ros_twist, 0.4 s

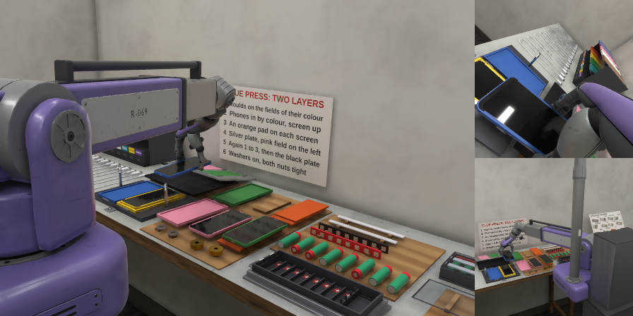R 633 348 907, 10 0 -99, 0 100 0, 66, tips 15 6 123, 24 87 123, 6 87 123, -8 28 65, -17 31 56. Base. Camera -128 -519 1237, 71 65 -27, 68 -73 2

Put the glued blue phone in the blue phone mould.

twist: {linear: {x: -0.125, y: 0.198, z: 0.007}, angular: {x: 0.00, y: 0.00, z: 0.00}}
gripper: {position: 0.052}
thumb: {thumb_x: 0.000, thumb_y: 0.000, thumb_z: 0.000}
index: {index_x: 0.000, index_y: 0.000, index_z: 0.000}
middle: {middle_x: 0.000, middle_y: 0.000, middle_z: 0.000}
ring: {ring_x: 0.000, ring_y: 0.000, ring_z: 0.000}
little: {little_x: 0.000, little_y: 0.000, little_z: 0.000}
cmd_vel: {linear: {x: 0.000, y: 0.000}, angular: {z: 0.000}}
